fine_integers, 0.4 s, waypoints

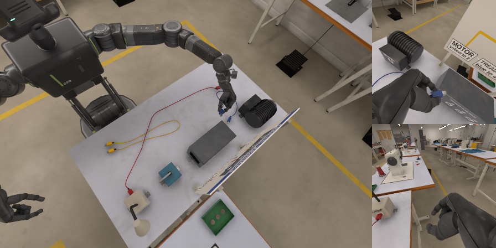R 538 -362 193, 33 52 -79, 85 -53 1, 12, tips 15 28 125, 15 66 126, 7 44 74, -10 40 66, -22 39 60. L 676 469 176, 30 -72 -62, -67 -62 40, 2, tips 15 -35 125, 17 -60 126, 6 -45 63, -10 -43 56, -22 -42 51. Base. Camera 806 38 928, -23 30 -93, 64 76 9
53798,-36230,19321,-23718,-13117,-8197,1211,1483,2760,12461,1533,6581,12564,670,4360,7421,-997,4045,6625,-2159,3932,5951,67649,46899,17613,22389,-7383,7388,210,1526,-3537,12459,1664,-5988,12611,642,-4506,6282,-990,-4285,5573,-2189,-4200,5051,0,0,0

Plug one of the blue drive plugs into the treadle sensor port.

53827,-36251,19298,-23721,-13116,-8190,1220,1476,2771,12460,1521,6555,12560,662,4375,7362,-999,4049,6642,-2137,3933,5953,65978,29970,18226,20217,-2218,6590,0,1756,-5081,11962,1837,-4375,12040,638,-4459,6304,-1003,-4310,5568,-2151,-4201,5041,4,4,0
